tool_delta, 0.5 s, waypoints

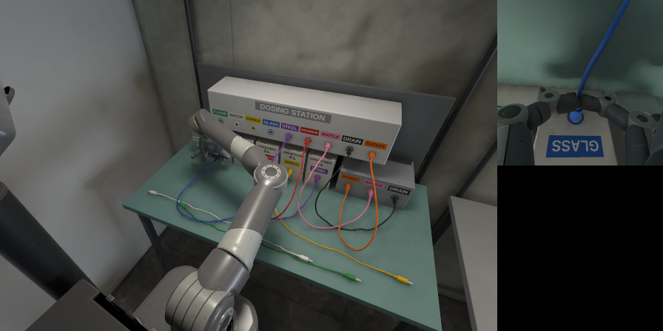R -172 771 977, 7 93 37, -94 -5 32, 0, tips 0 -14 158, 30 116 164, 0 7 161, -30 115 165. Base. Camera 1648, -1 65 76, 100 2 0

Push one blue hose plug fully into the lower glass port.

R498500500500500500517t500491499i500509493m500513499r500508494 B500500500
